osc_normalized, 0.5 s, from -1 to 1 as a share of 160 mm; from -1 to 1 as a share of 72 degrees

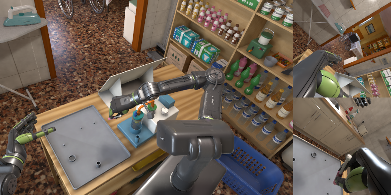R 435 -134 262, 30 7 -95, 47 86 21, 1, tips 16 36 124, 16 59 125, 6 45 63, -10 42 56, -22 42 51. L 483 162 432, 7 -100 0, -97 -7 25, 96, tips 15 12 123, 21 -106 124, 4 -106 125, -13 -107 122, -28 -104 102. Base. Camera -7 330 1060, 38 -60 -71, -75 -65 15

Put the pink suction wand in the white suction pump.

[-0.054, -0.174, -0.028, -0.101, -0.015, 0.261, 1.00, 0.000, 0.000, 0.000, 0.000, 0.000, 0.000, 0.000, 0.000, 0.000, 0.000, 0.000, 0.000, 0.000, 0.000, 0.000, 0.000, 0.000, 0.000, 0.000, 0.000, 0.000, -1.00, 0.000, 0.000, 0.000, 0.000, 0.000, 0.000, 0.000, 0.000, 0.000, 0.000, 0.000, 0.000, 0.000, 0.000, 0.000, 0.000, 0.000, 0.000]
